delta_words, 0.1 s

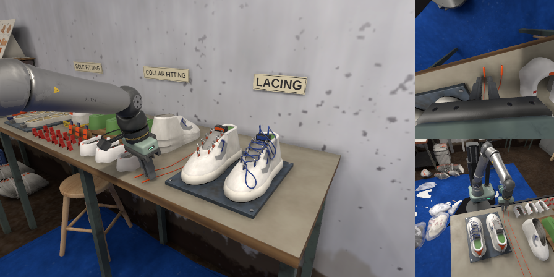R -169 354 636, 14 98 15, -72 0 70, 12. Base. Camera 374, 0 36 93, 100 0 0

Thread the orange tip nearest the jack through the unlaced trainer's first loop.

R down 6 tipaway 0
